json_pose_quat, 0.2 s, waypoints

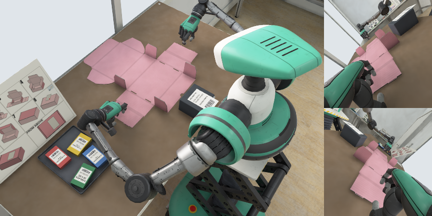R 514 -342 46, -2 29 -96, -5 96 29, 29, tips 15 17 107, 16 78 107, 6 44 74, -10 40 66, -21 39 59. L 491 213 17, 2 -28 -96, -4 96 -28, 30, tips 16 -16 107, 16 -78 108, 6 -44 75, -10 -40 66, -21 -39 60. Base. Camera -107 746 1164, 34 -49 -80, -80 -60 3
{"right": {"position": [0.514, -0.342, 0.046], "rotation": [0.004, 0.024, -0.989, -0.147], "gripper": 0.029, "thumb": [0.015, 0.017, 0.107], "index": [0.016, 0.078, 0.107], "middle": [0.006, 0.044, 0.074], "ring": [-0.010, 0.040, 0.066], "little": [-0.021, 0.039, 0.059]}, "left": {"position": [0.491, 0.213, 0.017], "rotation": [0.005, -0.019, 0.990, -0.139], "gripper": 0.030, "thumb": [0.016, -0.016, 0.107], "index": [0.016, -0.078, 0.108], "middle": [0.006, -0.044, 0.075], "ring": [-0.010, -0.040, 0.066], "little": [-0.021, -0.039, 0.060]}, "base": [0.000, 0.000, 0.000]}

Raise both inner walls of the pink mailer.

{"right": {"position": [0.514, -0.342, 0.044], "rotation": [0.005, 0.025, -0.990, -0.142], "thumb": [0.016, 0.017, 0.106], "index": [0.016, 0.078, 0.108], "little": [-0.022, 0.039, 0.059]}, "left": {"position": [0.491, 0.214, 0.018], "thumb": [0.015, -0.016, 0.107], "middle": [0.006, -0.043, 0.074], "ring": [-0.010, -0.041, 0.066], "little": [-0.021, -0.040, 0.060]}}
